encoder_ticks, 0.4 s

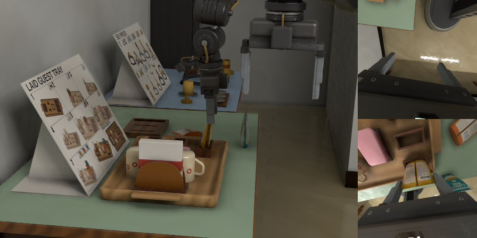R joints 103 25 -121 104 -67 8 -12, 499 -223 126, -6 -6 -100, -3 -100 6, 77. L joints 142 50 -122 140 -72 28 -104, 360 321 323, 0 0 -100, -99 15 0, 110. Torso joints 744. Base. Camera 439 1334 546, 9 -96 -27, -99 -10 2
3219,2335,676,3232,1286,2140,1917,77,3668,2613,658,3639,1226,2370,870,110,744,0,0,2048

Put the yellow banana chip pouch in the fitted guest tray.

3204,2329,673,3145,1285,2231,1844,71,3667,2613,658,3638,1226,2370,870,110,743,0,0,2048
